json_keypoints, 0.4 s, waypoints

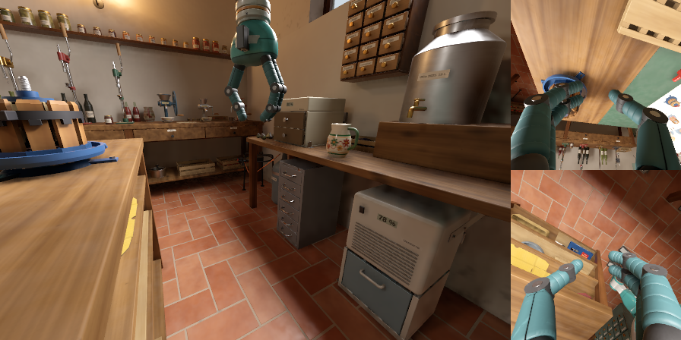R 530 -212 134, 0 -1 -100, -81 -59 1, 37, tips 0 -28 146, 12 26 146, -12 26 147. L 527 306 262, 39 10 -92, -24 97 0, 37, tips 0 28 145, 12 -27 146, -12 -26 147. Base. Head -27 17. Camera 182 -41 135, 85 -43 -30, -45 -89 0
{"right": {"points": [530.7, -210.6, 253.5, 553.2, -195.0, 133.3, 507.6, -228.7, 133.8], "thumb": [0.0, -27.6, 145.6], "index": [11.5, 26.0, 146.2], "middle": [-11.5, 26.4, 146.8]}, "left": {"points": [480.4, 294.3, 371.8, 520.1, 333.5, 261.8, 533.6, 278.2, 261.8], "thumb": [0.0, 27.6, 145.2], "index": [11.5, -26.6, 146.3], "middle": [-11.5, -26.2, 146.7]}, "base": [0.0, 0.0, 0.000], "head": [-0.463, 0.300]}

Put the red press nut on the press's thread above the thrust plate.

{"right": {"points": [530.8, -211.7, 253.5, 553.3, -195.9, 133.4, 507.8, -229.4, 133.7], "thumb": [0.0, -27.7, 145.6], "index": [11.5, 25.6, 146.1], "middle": [-11.5, 25.9, 146.7]}, "left": {"points": [480.6, 292.4, 371.8, 520.4, 331.7, 261.9, 533.7, 276.7, 261.6], "thumb": [0.0, 27.3, 145.4], "index": [11.5, -26.2, 146.5], "middle": [-11.5, -25.8, 146.9]}, "base": [-1.5, 6.9, 0.020]}
